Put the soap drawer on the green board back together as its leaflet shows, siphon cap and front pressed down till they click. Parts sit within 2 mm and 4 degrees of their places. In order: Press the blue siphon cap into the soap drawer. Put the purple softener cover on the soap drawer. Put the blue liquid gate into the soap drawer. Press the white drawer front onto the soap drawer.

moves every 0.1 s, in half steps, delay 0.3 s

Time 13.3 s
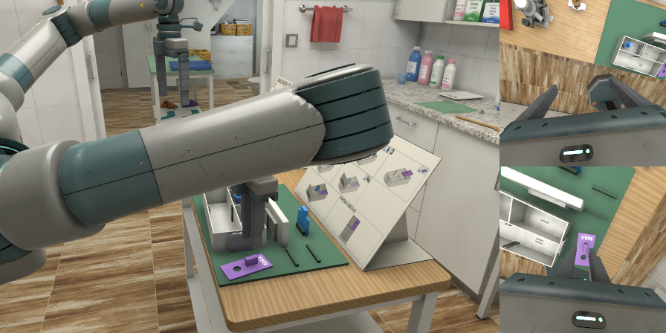C523 R502625433500600501547501412031e524529357 L444568533500600500560500420128e362519549

hold
R498500499
hold
hold
hold
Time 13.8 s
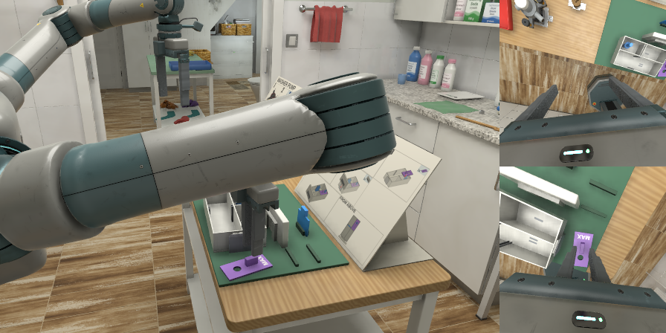C523 R502628432500600500547500412031e525531355 L444568534500600500560500420128e362519549

R498504499
R498510499
R498520499
R498526499500502500500
R498530499
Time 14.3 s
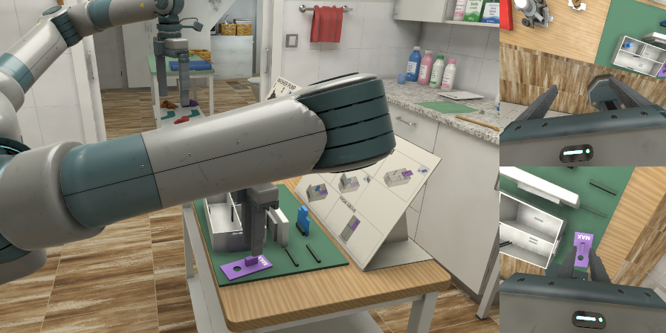C523 R502628432500600500547500412031e525531355 L444568534500600500560500420128e362519549

R498530499
R499524497
R499516497
hold
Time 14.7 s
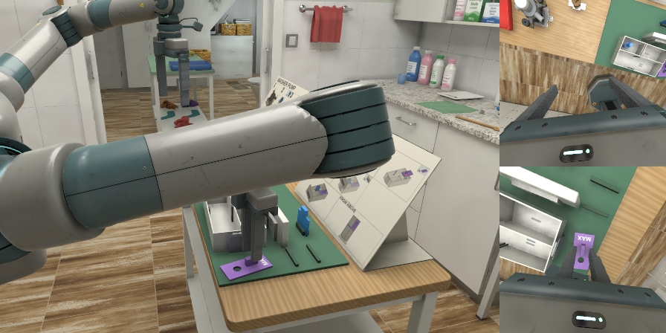C523 R502633432500600500546500411031e526535357 L444569534500600500560500420128e362519549

hold
R498500499
hold
hold
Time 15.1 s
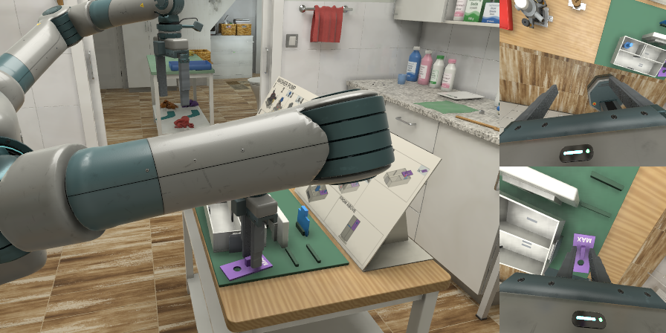C523 R502636432500600500546500411031e526536357 L444569534500600500560500420128e362519549

hold
hold
R499498497500500500470
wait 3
R498496499
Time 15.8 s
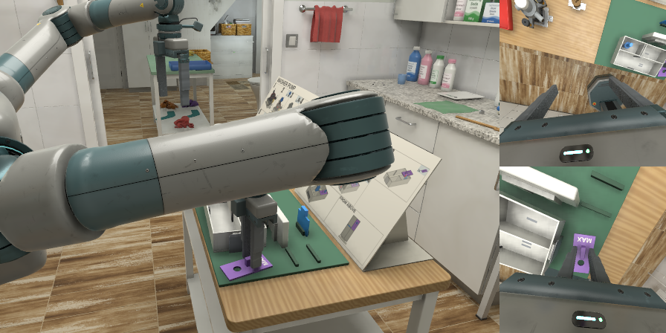C523 R502636432500600500546500411014e526536357 L444569534500600500560500420128e362519549

R498486499
R498472499e496482501
R498448506500506500500e492466499
R499426516500516500500
R495414540498536499500
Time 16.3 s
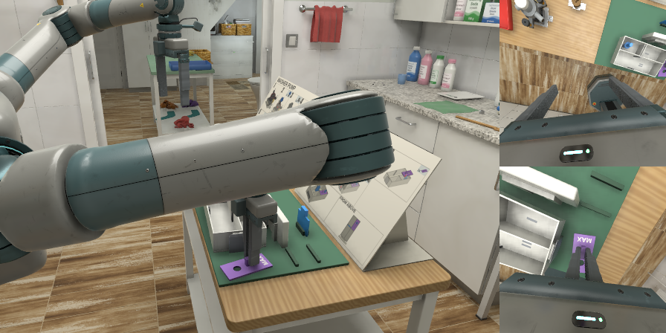C523 R502636432500600500546500411011e526536357 L444569534500600500560500420128e362519549

R493412563496558499500
R491424583496576499500e474444588
R491440596497588497500
R489460602497594497500
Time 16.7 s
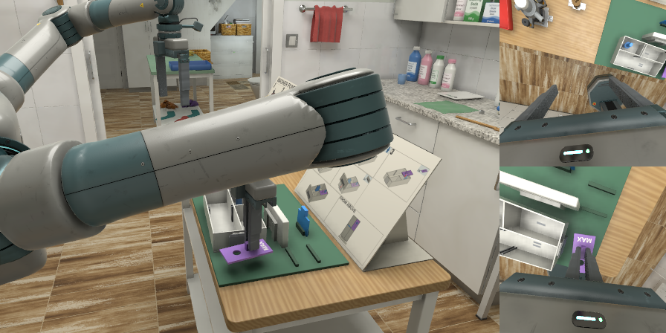C523 R502623436500600500534500406011e523527361 L444568533500600500560500420128e362519549

R488478604496596499500
R487490606496596499500e465488615
R487496606496596499500e461494614
R487498606496596499500e458498610
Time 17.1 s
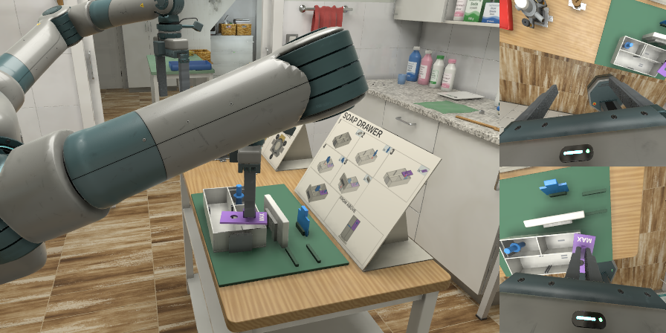C523 R500614451501600497490497401011e519520374 L444569534500600500560500420128e362519549

R486498603496596499500e456506603
R487498601497592501500e456512597
R489498595497586501500
R491498577500572500500
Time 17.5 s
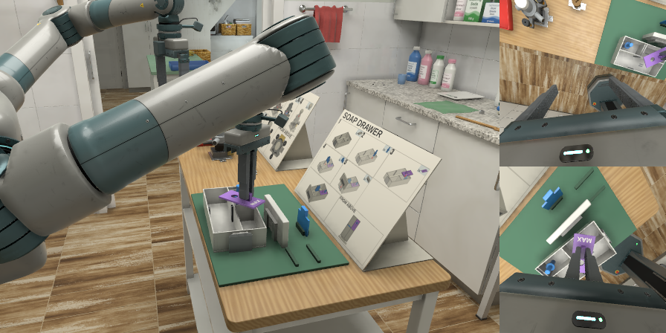C523 R498613469498600493437493423011e513518394 L444569534500600500560500420128e362519549

R493498559500556500500
R495500534502534501500
R497502516502518501500
R499504504
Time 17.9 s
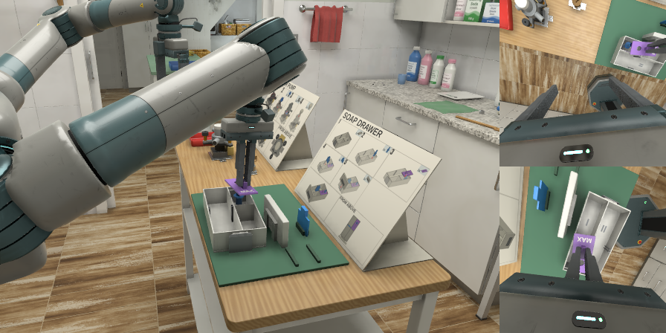C523 R496613486493600492407491464011e505520409 L444569534500600500560500420128e362519549

R500504500
hold
hold
R499498497
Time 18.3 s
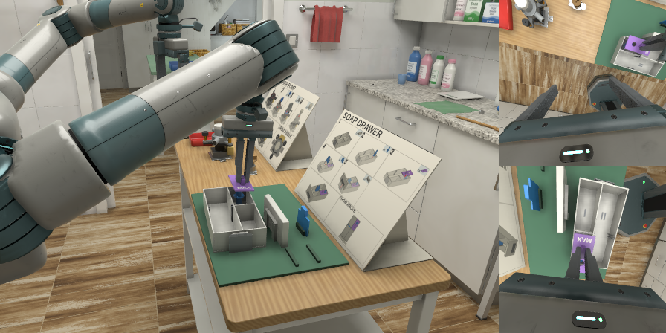C523 R495614491492600494403491479011e503521413 L444569534500600500560500420128e362519549

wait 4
R499504496
R497510495
R497514495
R499514496
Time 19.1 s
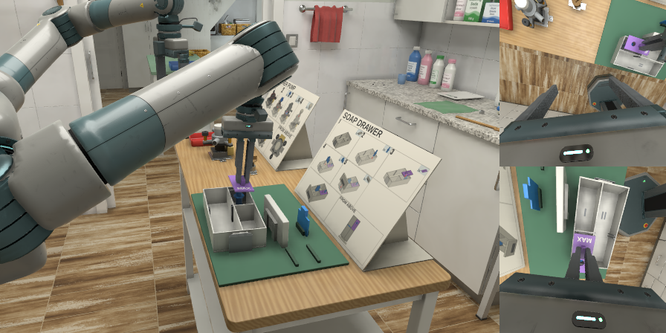C523 R495614491492600494403491479011e503521413 L444569534500600500560500420128e362519549

R499514496
R499514496
R499516496
R497518495
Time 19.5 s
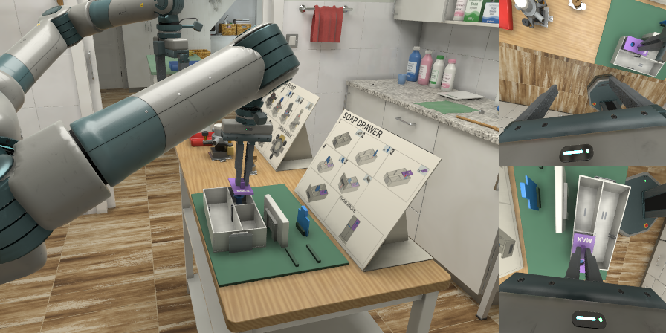C523 R495616491492600494403491479011e504523413 L444569534500600500560500420128e362519549

R497518495
R499516496
R501510498
hold
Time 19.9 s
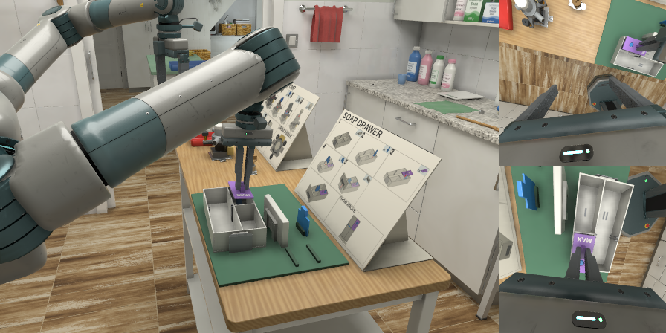C523 R495619490492600494403491479011e504524413 L444569534500600500560500420128e362519549

R502500501
R502500501
R500502500501500496500
R499506497502500494500
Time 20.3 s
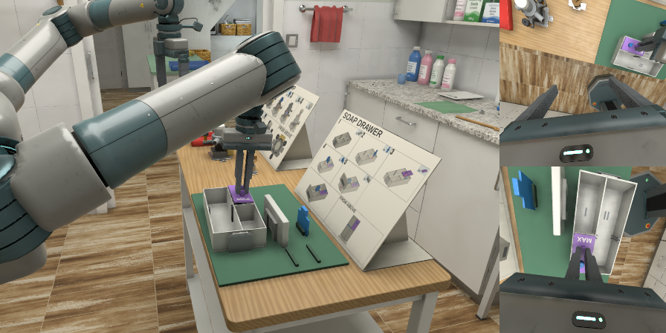C523 R495622490492600494403491479011e504526414 L444569534500600500560500420128e362519549

R499508496505500491500
R499508496507500492500
R499508496507500492500
R497508495507500492500
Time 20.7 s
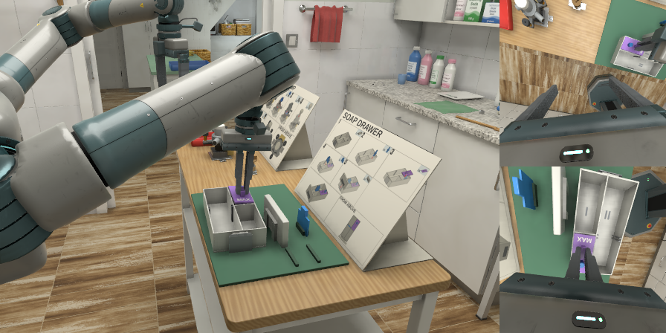C523 R495623491494600495402493479011e504525414 L444569534500600500560500420128e362519549

hold
R499502497
hold
hold
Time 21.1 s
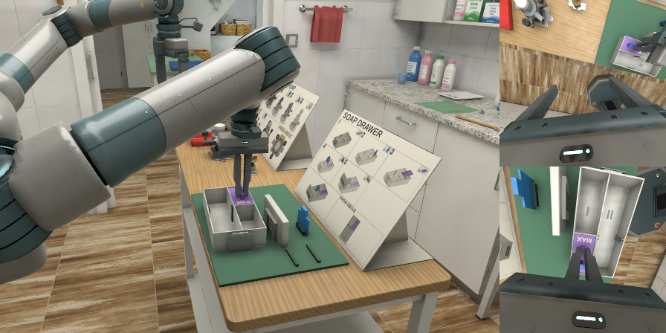C523 R495624490499600498402498479011e504523413 L444569534500600500560500420128e362519549

R499500497500500500519
hold
R499500497
hold
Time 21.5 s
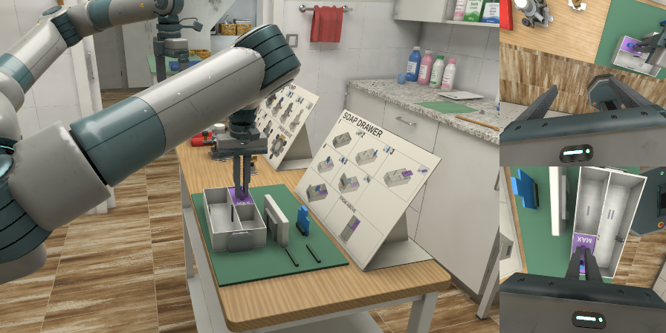C523 R495625490500600500402500479013e504523413 L444569534500600500560500420128e362519549

R499494497
R499486497
R499474496
R501464496e495482496
R512462489
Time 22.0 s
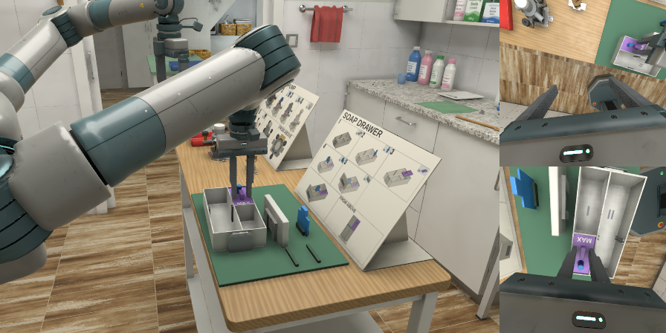C523 R495624491500600500402500479030e504523413 L444569534500600500560500420128e362519549

R530466481
R553476469500498500500
R576486458500496500500
R593494449500496500500
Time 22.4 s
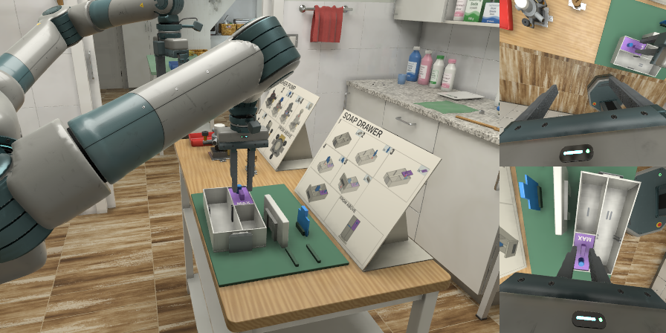C523 R496619490500600500402500479030e504520412 L444568534500600500560500420128e362519549

R603498444500496500500
R604498442500496500500
R605498441500494500500e531520451
R600498443
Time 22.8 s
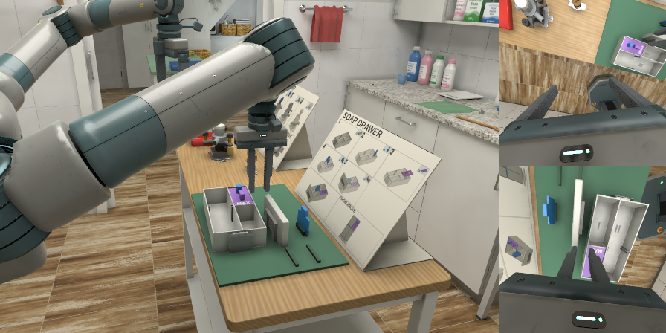C523 R509617483500600500403500477030e508520404 L444569534500600500560500420128e362519549

R589498450501496498500
R570498461
R548498472
R527498482498498499500
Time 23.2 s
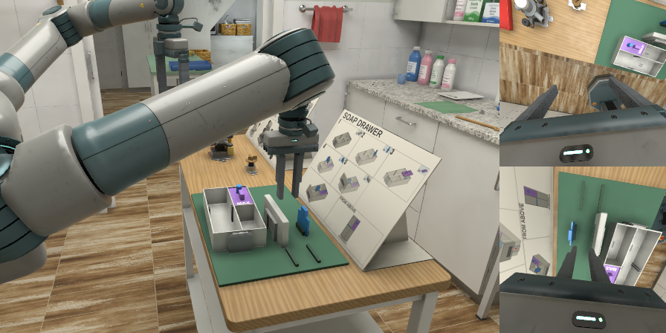C523 R527617474499600500403499474030e514523395 L444569534500600500560500420128e362519549

hold
hold
hold
hold
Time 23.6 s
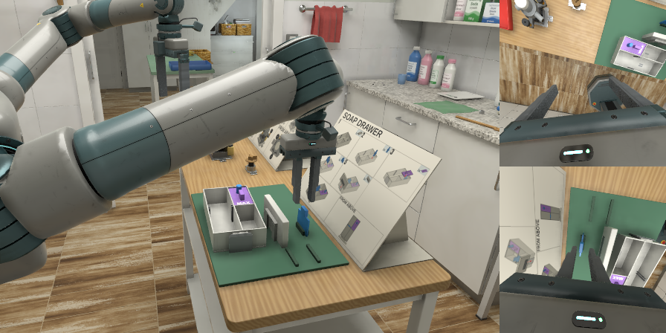C523 R536617470500600500404500473030e517525390 L444569534500600500560500420128e362519549

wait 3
R498504499503500499500
R500510500
R500520500
R501528498
R499534497
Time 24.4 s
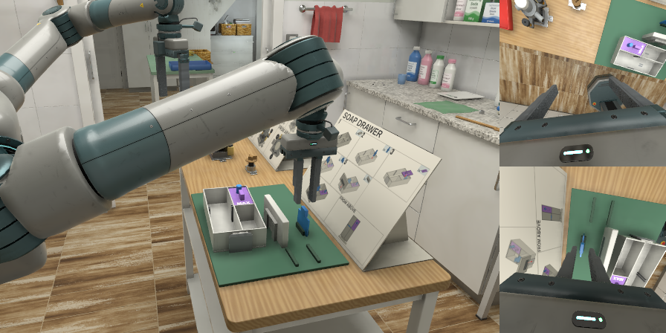C523 R536617470500600499404500473030e517525390 L444569534500600500560500420128e362519549

R499534497
R498526499
R498516499
R499508497
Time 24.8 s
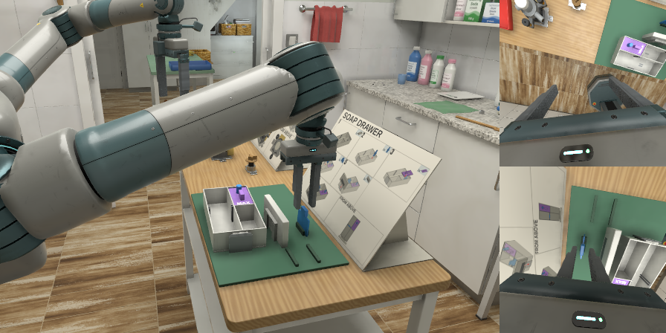C523 R536622470500600500404500473030e518528390 L444569534500600500560500420128e362519549

hold
hold
hold
R499498497500500500470
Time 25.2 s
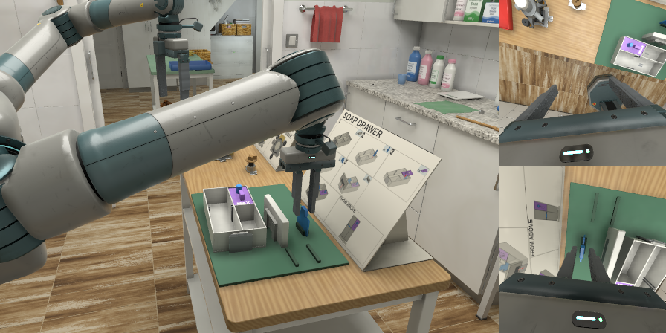C523 R536626470500600500404500473030e518530391 L444569534500600500560500420128e362519549

hold
hold
hold
R499496497
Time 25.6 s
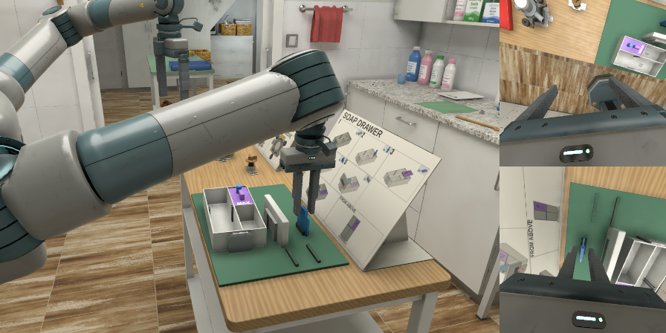C523 R536626470500600500404500473009e518530391 L444569534500600500560500420128e362519549

R499486497
R499472497
R496446499
R492424499502494501500e489464496
R474408502500480500500
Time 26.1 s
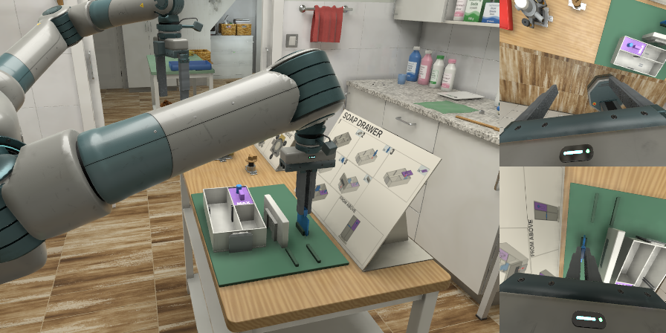C523 R536625470500600500404500473009e518529391 L444569534500600500560500420128e362519549

R450406504500462500500
R421418509500438500500
R396434513500418500500
R380456516497406501500
